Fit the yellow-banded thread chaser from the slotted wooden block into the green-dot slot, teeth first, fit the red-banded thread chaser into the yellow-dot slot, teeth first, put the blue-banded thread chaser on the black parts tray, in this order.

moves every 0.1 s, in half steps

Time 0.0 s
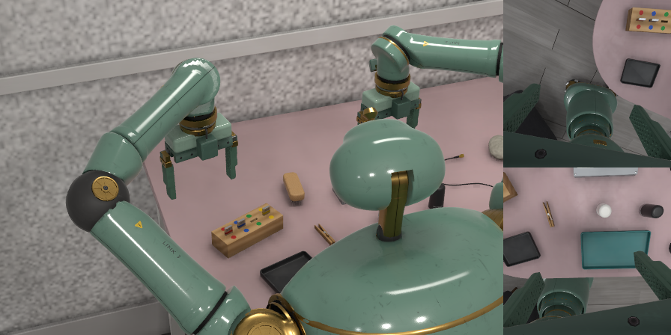C536 R565737597500600500588500548110e631682566 L473723545500600501587499549110e441682481

R501498499 L501498499500500500460
L503502503501502499460
L506508513503508500460
R499500499 L511518525506516500476
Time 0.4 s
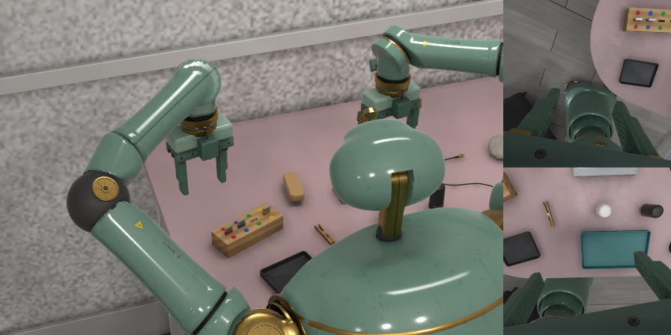C536 R565737597500600500588500548110e631682566 L473724547500600502589499545052e441683482

L516526534507522499500
L520532544510526496500
L524536551513532497500
L526540557514536498500
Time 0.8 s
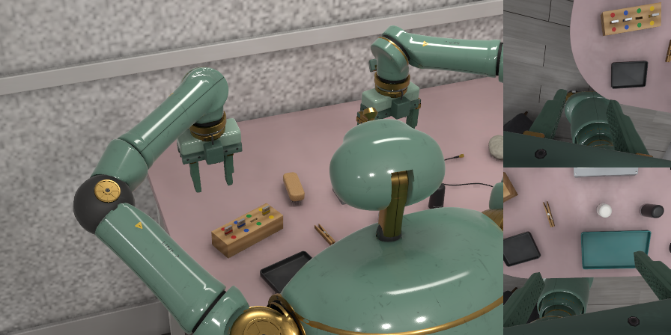C536 R565737597500600500588500548110e631682566 L478731556503600509597495526050e441690489

L528540558514536498500
L529540557514534498500
L528540555514534498500
L528540555516536497500
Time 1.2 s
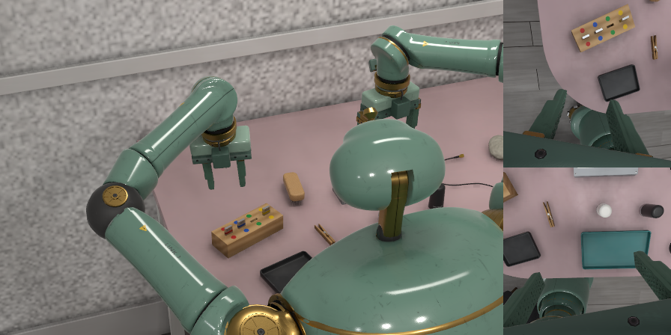C536 R565737597500600500588500548110e630682566 L483739567507598516600492503050e443701498

L528540558516536497500
L528540558514536498500
L529540557514536498500
L528538555514534498500
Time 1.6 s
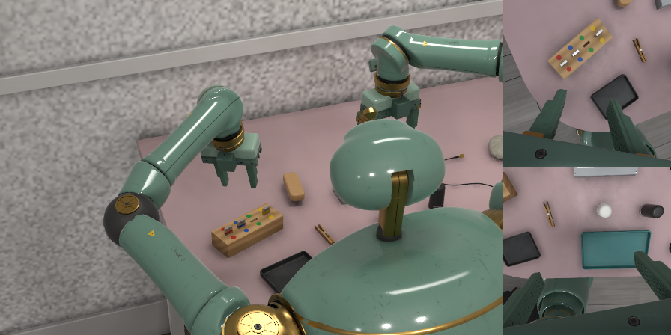C536 R565737597500600500588500548110e630682566 L489749581515596523596491473050e447712506

L528538555516534497500
L529540557516536497500
L529540557514536498500
L529540557514534498500
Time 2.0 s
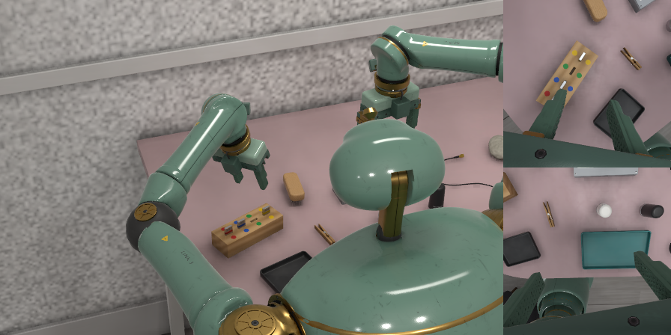C536 R565737597500600500588500548110e630682566 L495758593523594527585493449050e454722513

L528538555514534498500
L528542555516536497500
L528548555516536497500
L524558548513530499500
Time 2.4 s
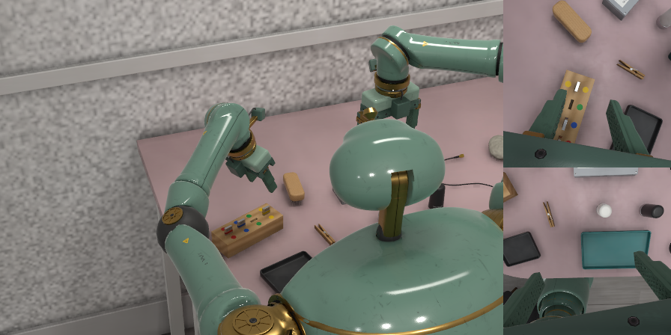C536 R565737597500600500588500548110e630682566 L500766603532591528571496430050e466730519

L519568537510522499500
R501498499 L511562522507512499500
L504546510506506500500
L500526503
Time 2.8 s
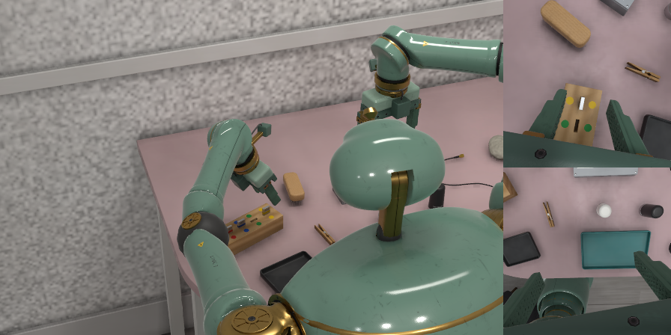C536 R565737597500600500588500548110e631682566 L503780609536589528562500422050e474735521

hold
hold
hold
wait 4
L499508499500498500500
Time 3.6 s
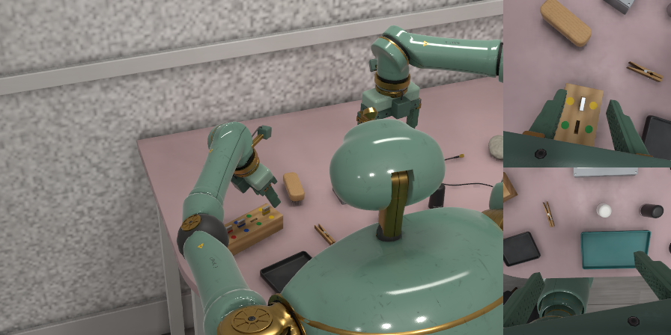C536 R565737597500600500588500548110e631682566 L503780609535589529563500422050e474736521

L497518500
L497530500
L499534501499500501500
L500532500
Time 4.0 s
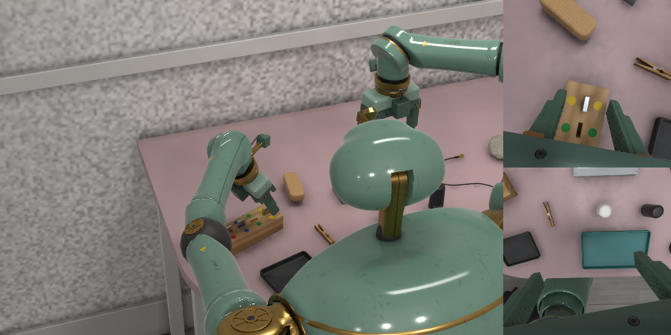C536 R565737597500600500588500548110e631682566 L502787609535589528563500423050e476738521

L501522499
L500512497500498500500
L499504499
hold
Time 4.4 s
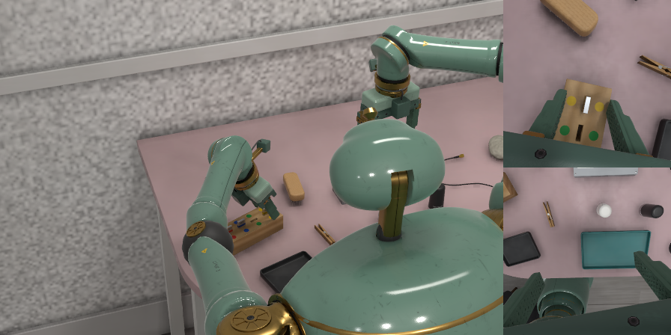C536 R565737597500600500588500548110e631682566 L502789609535589528564500423050e476740521

hold
L500498500500500500460
L500498500500500500460
L501498499500500500465
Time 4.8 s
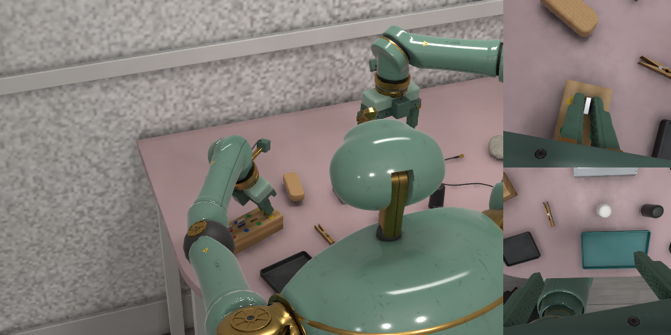C536 R565737597500600500588500548110e631682566 L502789609535589528564500423004e477740521

hold
L500498497
L499490499
L499480499
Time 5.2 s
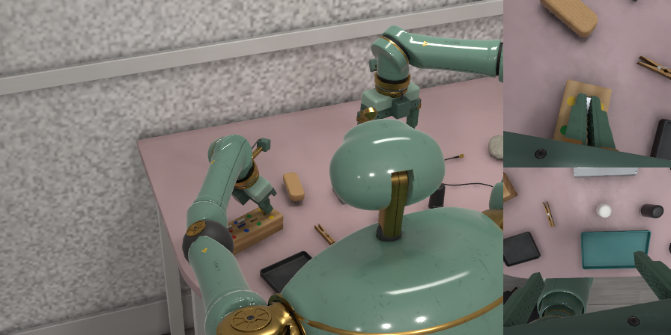C536 R565737597500600500588500548110e631682566 L502789609535589528564500423004e476740521

L500470500
L497464497
L485464486
L473472476
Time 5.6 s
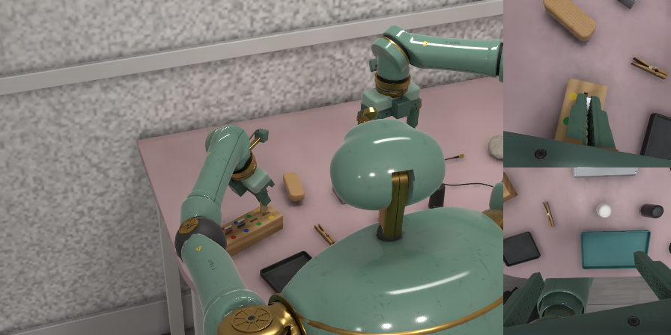C536 R565737597500600500588500548110e631682566 L500781607534590529564500423004e473737521

L466490471
L472506474
L484514485e475508487
L495512494
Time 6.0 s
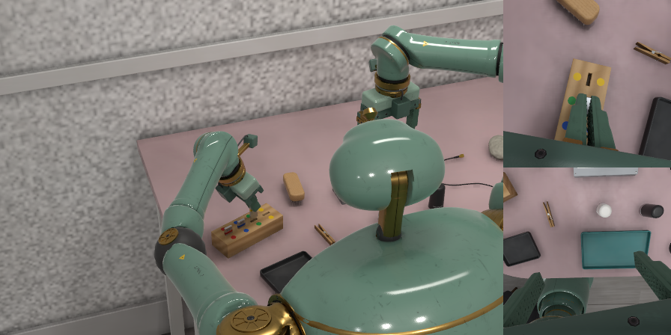C536 R565737597500600500588500548110e631682566 L495782603534589528564500423004e464740517

L501506499
L501502499
hold
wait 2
L500500500
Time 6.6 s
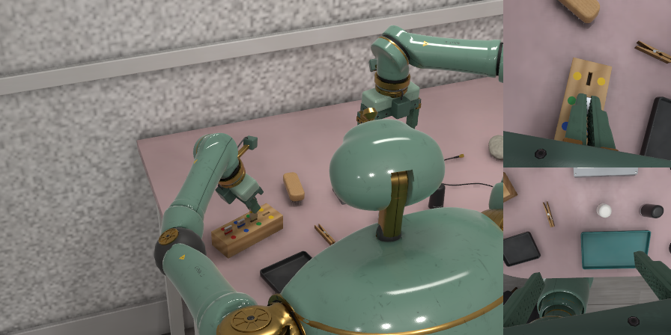C536 R565737597500600500588500548110e631682566 L495783603535589528564500423004e464740517

L500504500
L499508499
L500514497
L501520499
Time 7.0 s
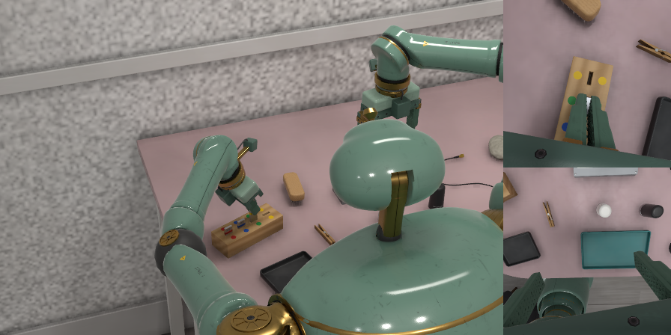C536 R565737597500600500588500548110e631682566 L495785603535589528564500423004e464741516

L500524500
L500518500
L500510497
hold
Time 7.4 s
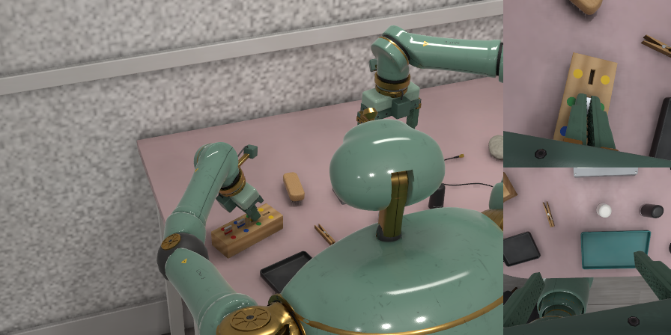C536 R565737597500600500588500548110e631682566 L495789603535589528564500423004e465743516

hold
hold
L500498500500500500540
L500498500500500500540
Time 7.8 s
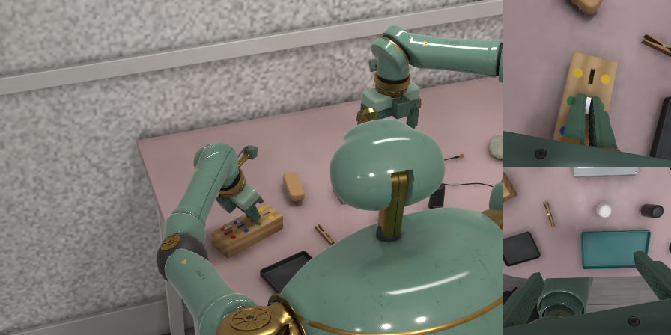C536 R565737597500600500588500548110e631682566 L495790603535589528564500423006e465743516

L501498499500500500529
hold
hold
hold
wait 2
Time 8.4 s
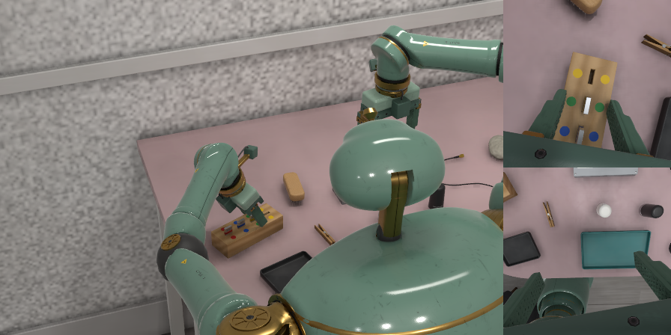C536 R565737597500600500588500548110e631682566 L495790603534590528564500423051e465743516

L499484499
L492472494
L470470476
L450480459
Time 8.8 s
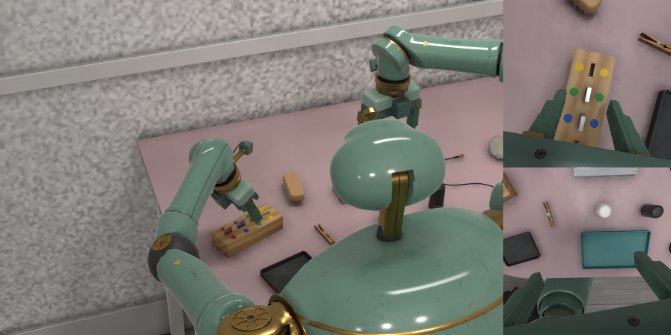C536 R565737597499600500588500548110e631682566 L491785600534590529564500423051e461742515

L439496450
L443512451
L462524467
L484528485
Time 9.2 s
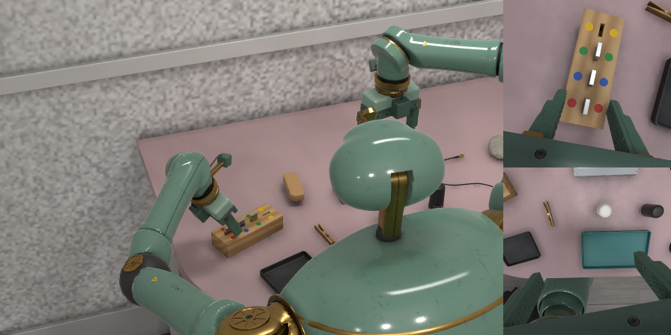C536 R565737597500600500588500548110e631682566 L481788592534589529564500423051e450745506

L499520496
hold
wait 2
L499500499500500500460
L499498499500500500460
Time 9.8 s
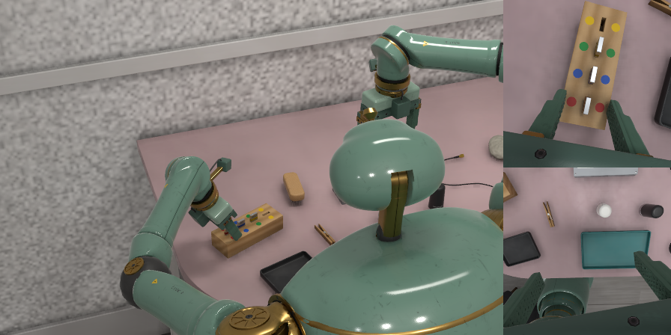C536 R565737597500600500588500548110e631682566 L481790592534590528564500423051e450747505

L500498500500500500460
hold
hold
hold
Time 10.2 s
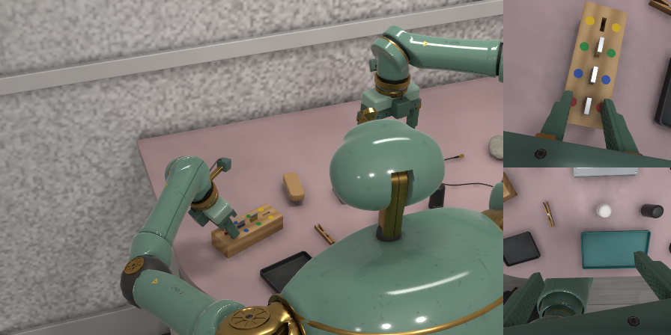C536 R565737597500600500588500548110e631682566 L481790592534590528564500423021e450747506

L500498497501500499479
hold
L499500499500500500500
L500500500
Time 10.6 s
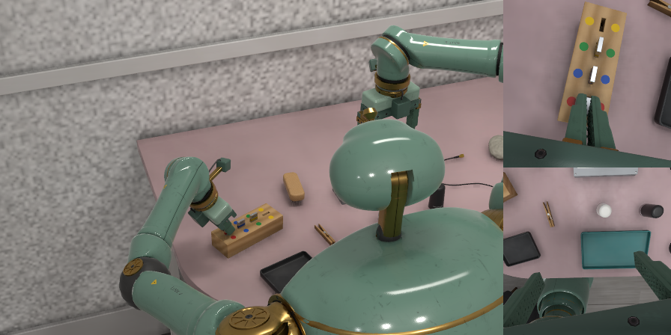C536 R565737597500600500588500548110e631682566 L481790592535589529564500423004e450747505

L500496500
L501486499
L501474499
L499464499
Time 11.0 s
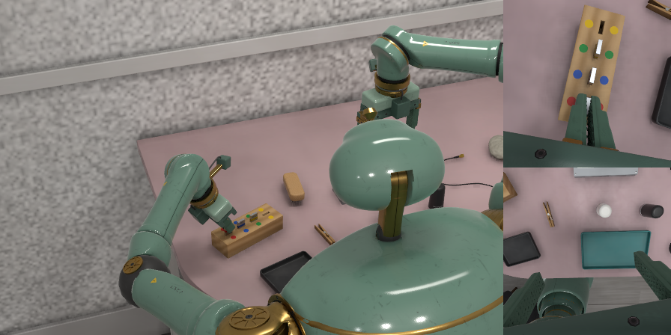C536 R565737597500600500588500548110e631682566 L481787592535589529564500423004e449746505

L501458501
L511452506
L524458518
L543472534
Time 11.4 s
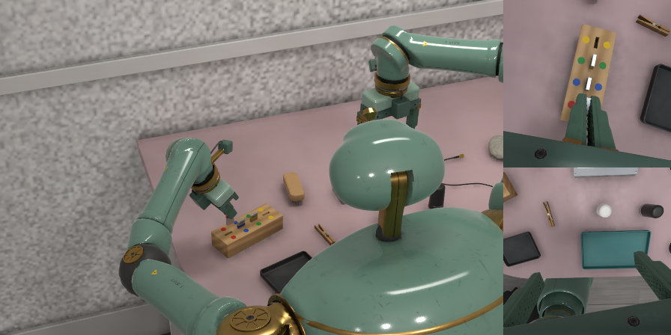C536 R565737597500600500588500548110e631682566 L482779593535589529564500423004e451741508

L555486544
L561496548
L561500548
L560506546
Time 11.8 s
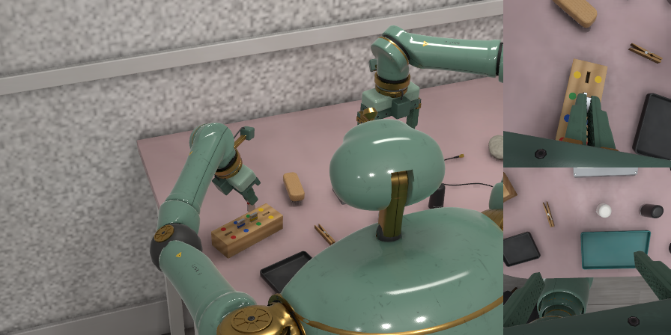C536 R565737597500600500588500548110e631682566 L495777604535589528564499423004e465737517

L546514537
L527528521
L511530509
L503524503
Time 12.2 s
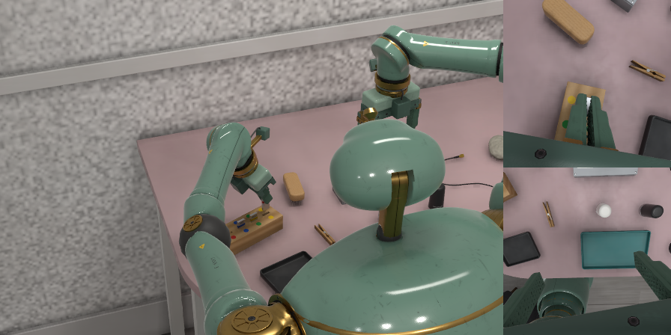C536 R565737597500600500588500548110e631682566 L502782609535589528564499423004e475737522

L500512500
L501504499
L501500499
hold
hold
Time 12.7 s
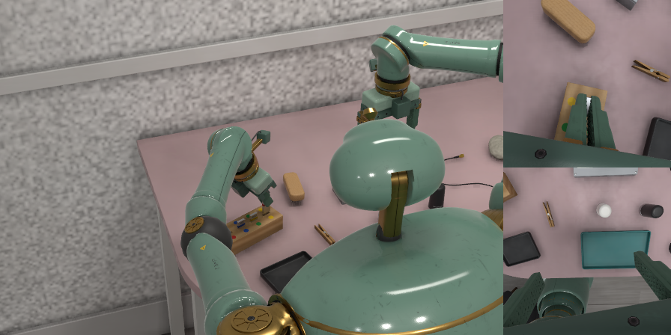C536 R565737597500600500588500548110e631682566 L502784609535589528564500423004e476738522

L499500499
L499502499
L499506499
L500508497
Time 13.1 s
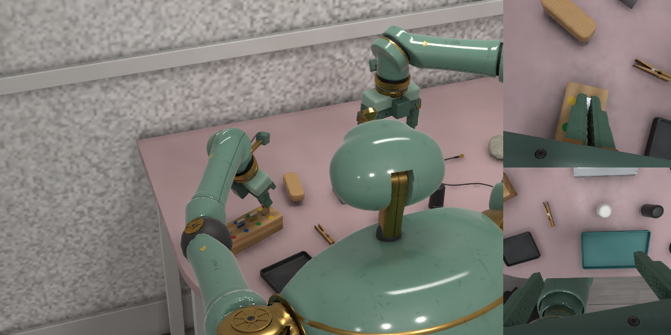C536 R565737597500600500588500548110e631682566 L502785609535589528564499423004e476738521

L501514499
L500520500
L501522499
L500520497
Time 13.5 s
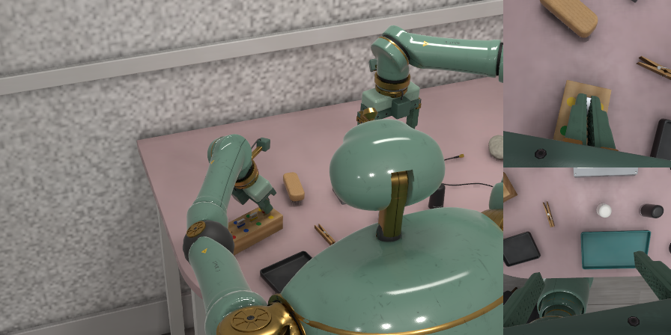C536 R565737597500600500588500548110e631682566 L502789609535589528564499423004e477740521

hold
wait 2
L500504500500500500540
L500504500500500500540
L500504500499500501540
